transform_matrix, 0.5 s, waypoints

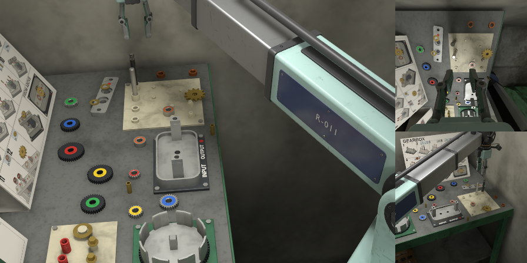R 828 -314 200, 0 0 -100, -77 -64 0, 35. Base. Camera -43 654 934, 47 -63 -62, -83 -56 -5
matrix: 0.639 -0.769 -0.004 0.828 -0.769 -0.639 0.000 -0.314 -0.002 0.003 -1.000 0.200; gripper: 0.035
base: 0.000 0.000 0.000

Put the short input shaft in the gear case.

matrix: 0.604 -0.797 -0.004 0.852 -0.797 -0.604 0.000 -0.305 -0.002 0.003 -1.000 0.113
